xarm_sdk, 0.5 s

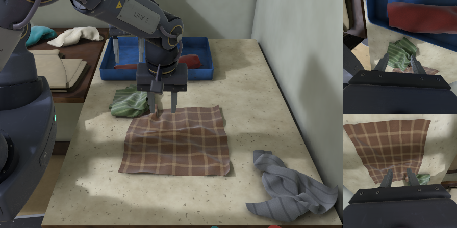R 458 -9 119, 2 19 -98, -99 12 0, 40. L 381 280 107, -3 -30 -95, 99 9 -6, 62. Base. Camera 398 -712 611, 9 80 -59, 99 -11 0
right.set_servo_cartesian([457.9, -9.1, 118.9, 179.9, 11.0, -96.7])
right.set_gripper_position(309)
left.set_servo_cartesian([380.6, 279.8, 107.5, -176.5, 17.0, 96.5])
left.set_gripper_position(475)
base.move(0.0, 0.0, 0.0)

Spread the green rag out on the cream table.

right.set_servo_cartesian([458.0, -9.1, 118.6, 179.9, 11.0, -96.7])
left.set_servo_cartesian([385.0, 269.4, 99.3, -174.4, 9.8, 115.0])
left.set_gripper_position(554)
